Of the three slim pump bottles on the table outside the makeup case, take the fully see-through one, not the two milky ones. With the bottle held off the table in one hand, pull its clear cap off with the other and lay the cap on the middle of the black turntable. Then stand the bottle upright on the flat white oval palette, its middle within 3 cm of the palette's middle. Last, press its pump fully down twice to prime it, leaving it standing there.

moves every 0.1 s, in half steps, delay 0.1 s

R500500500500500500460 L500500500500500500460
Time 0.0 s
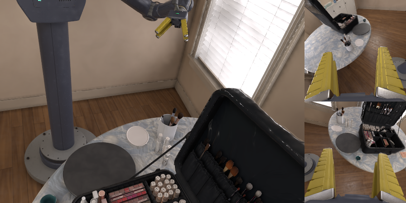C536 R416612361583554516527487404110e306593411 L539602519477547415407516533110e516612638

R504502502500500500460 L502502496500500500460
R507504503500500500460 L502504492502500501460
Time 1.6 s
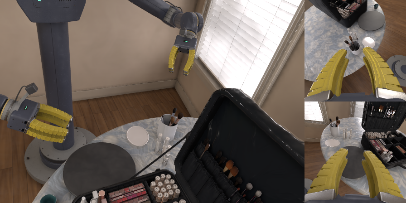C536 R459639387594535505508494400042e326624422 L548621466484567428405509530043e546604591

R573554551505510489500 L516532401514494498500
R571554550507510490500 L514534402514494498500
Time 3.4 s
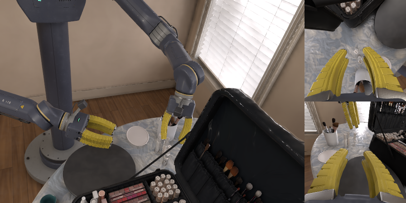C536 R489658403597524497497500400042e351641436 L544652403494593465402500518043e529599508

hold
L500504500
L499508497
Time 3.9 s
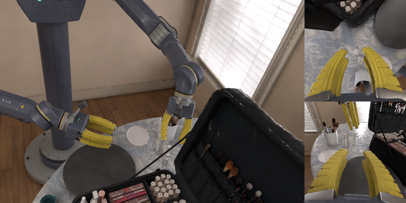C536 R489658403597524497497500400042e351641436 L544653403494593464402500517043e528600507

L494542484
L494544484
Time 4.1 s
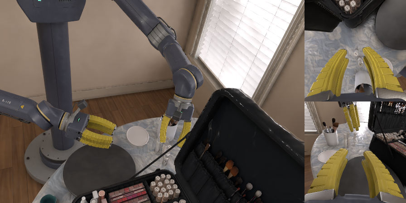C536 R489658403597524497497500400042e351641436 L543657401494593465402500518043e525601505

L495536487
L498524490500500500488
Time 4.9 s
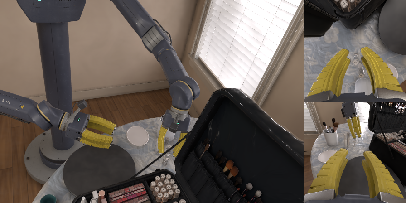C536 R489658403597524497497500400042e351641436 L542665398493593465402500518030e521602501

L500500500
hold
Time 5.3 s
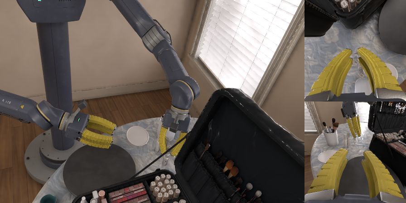C536 R489658403597524497497500400042e351641436 L543665398493593465402500518013e521602501

hold
hold
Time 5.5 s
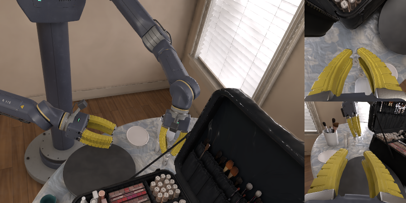C536 R489658403597524497497500400042e351641436 L543664398493593465402500518012e521602501

L500500500
L497492501
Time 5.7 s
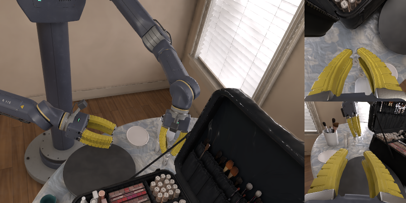C536 R489658403597524497497500400042e351641436 L542664398493593465402500518012e521602501

L489478499
L478466500500502500500
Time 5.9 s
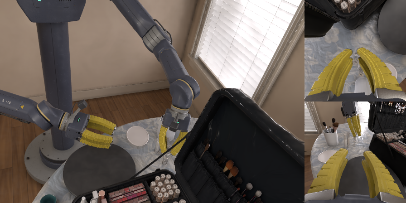C536 R489658403597524497497500400042e351641436 L542662398494593465402500517012e522602502

L451462501500506500500
L424464501500510500500
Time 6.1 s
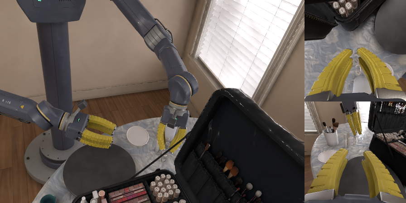C536 R489658403597524497497500400042e351641436 L537658398493593464402500519012e524601504

L404468501500512500500
L400470501502512501500
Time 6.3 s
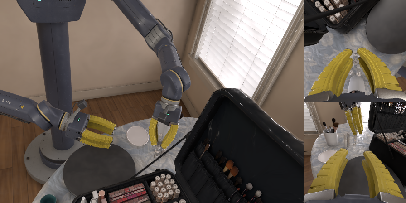C536 R489658403597524497497500400042e351641436 L530655398493593465403501522012e524602505

L400474501501512503500
L407476500501512503500
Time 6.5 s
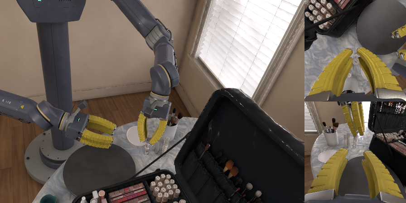C536 R489658403597524497497500400042e351641436 L516652398491593465404501528012e525602505

L428484501
L452486499500504500500
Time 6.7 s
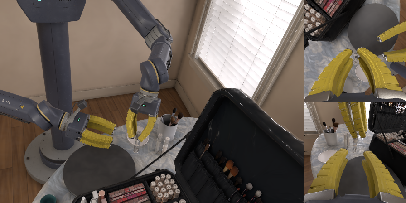C536 R489658403597524497497500400042e351641436 L508650398489593466405500530012e524602504

L473492500
L489498499e504492497
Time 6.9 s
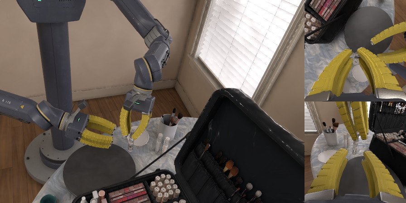C536 R489658403597524497497500400042e351641436 L505649399489593466405501531012e523602504

hold
L500500500
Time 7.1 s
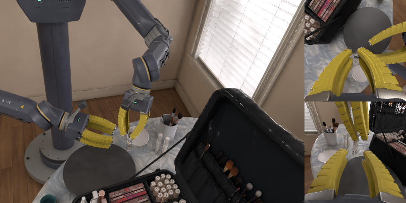C536 R489658403597524497497500400042e351641436 L504649398489593466405500531012e524601504

hold
hold
R504502500
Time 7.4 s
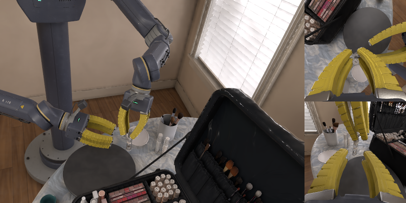C536 R489658403597524497497500400042e351641436 L504649398489593466405500531012e524601504

R513504500
R531508499
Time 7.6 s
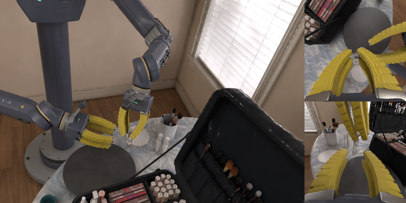C536 R490658403597524497497500400042e353641436 L504649398489593466405500531012e524601504

R547514498
R558516499
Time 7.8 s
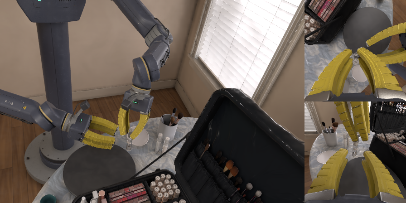C536 R493659402597524498497500400042e358641436 L504649398489593466405500531012e524601504

R561516498
R550514497
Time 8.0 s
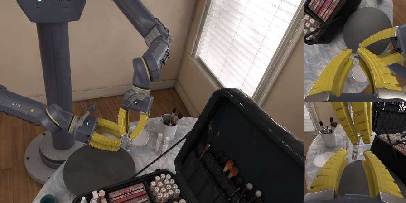C536 R500661402597524498498500400042e365641437 L504649398489593466405500531012e524601504

R536510499499500502488
R519504498
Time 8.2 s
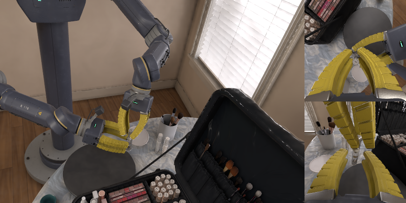C536 R505662402597524498498500400042e370640438 L504649398489593466405500531012e524601504

R510502498
hold
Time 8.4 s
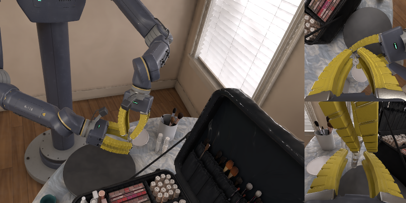C536 R507662402597524498498500400042e371640438 L504649398489593466405500531012e524601504

hold
R500500500500500500468
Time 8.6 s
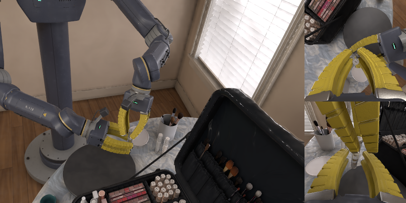C536 R507662402597525498498500400032e371640438 L504649398489593466405500531012e524601504

hold
hold
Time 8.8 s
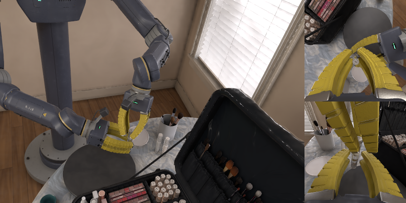C536 R507662402597525498498500400020e371640438 L504649398489593466405500531012e524601504

hold
hold
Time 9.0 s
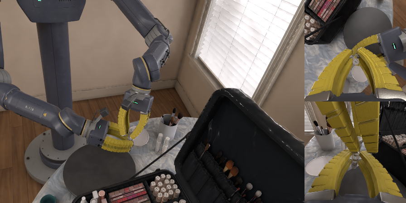C536 R507662402597524498498500400015e371640438 L504649398489593466405500531012e524601504

hold
hold
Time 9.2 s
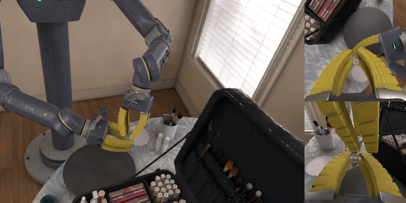C536 R507662402597525498498500400015e371640438 L504649398489593466405501531012e524601504

hold
L500498500
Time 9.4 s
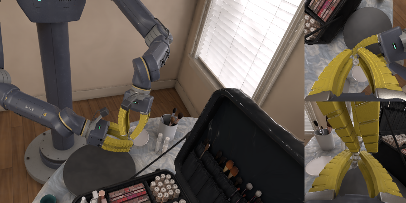C536 R507662402597525498498500400015e371640438 L504649398489593466405501531012e524601504

L500496500
L500488500
L500482500
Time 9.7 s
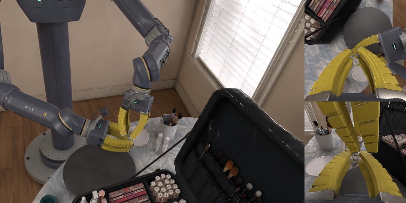C536 R507662402597524498498500400015e371640438 L504648398489593466405501531012e524601504

L500472500
L500462500
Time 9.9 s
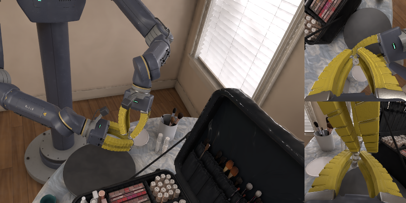C536 R507661402597524498498499400015e371640438 L504647399489593466405501531012e525600504

R497514501 L498454499
L500458500502500501500
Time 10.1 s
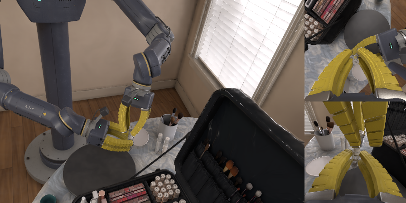C536 R507663402597524498498500400015e371640438 L504642398489593465405501531012e526597503

L499474502
L500478500
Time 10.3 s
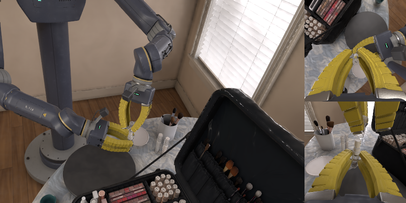C536 R507663402597525498498500400015e371640438 L504639398489593466405500531012e526596503

L500486500
L500494500
